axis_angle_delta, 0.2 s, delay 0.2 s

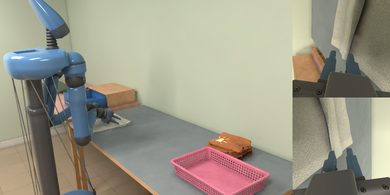R 445 32 45, 84 0 -55, 55 0 84, 24. L 444 267 47, 84 0 -54, -54 -1 -84, 24. Base. Camera -452 -1856 759, 51 82 -25, 84 -54 -6

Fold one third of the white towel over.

right position: -1.3 0.3 1.4; rotation: 0.02 1.00 0.00 4.8; gripper: 2.1
left position: -1.5 -0.1 1.4; rotation: 0.09 1.00 0.00 4.8; gripper: 2.1
base: 0.0 0.0 0.0
